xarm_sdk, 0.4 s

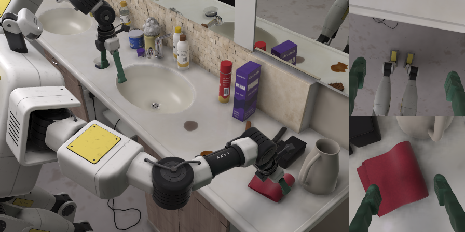R 675 -654 937, 50 5 -87, -3 -100 -7, 85. L 434 3 1175, 0 0 -100, 0 -100 0, 124. Camera -115 -1143 1953, 46 63 -63, 79 -61 -4
right.set_servo_cartesian([674.5, -653.5, 937.5, -175.5, -29.5, -3.7])
right.set_gripper_position(584)
left.set_servo_cartesian([433.8, 3.2, 1174.9, -180.0, -0.1, 0.0])
left.set_gripper_position(850)

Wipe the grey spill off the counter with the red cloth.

right.set_servo_cartesian([710.3, -657.7, 892.4, -174.3, -26.1, -0.2])
right.set_gripper_position(527)
left.set_servo_cartesian([433.8, 3.6, 1174.8, -180.0, 0.0, -0.1])
